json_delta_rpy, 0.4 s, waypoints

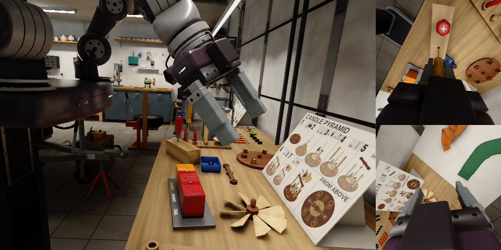R 475 -301 322, 60 -16 -78, -60 -74 -31, 84. L 403 334 210, 1 0 -100, 88 48 1, 27. Base. Camera 388 -634 386, 1 98 -22, 100 0 5

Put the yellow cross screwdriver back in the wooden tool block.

{"right": {"position": {"x": -0.1, "y": 0.0, "z": 0.0}, "rotation": {"roll": 0.1, "pitch": 0.0, "yaw": 0.0}}, "left": {"position": {"x": 1.9, "y": -1.9, "z": -32.9}, "grip": 0.00}}
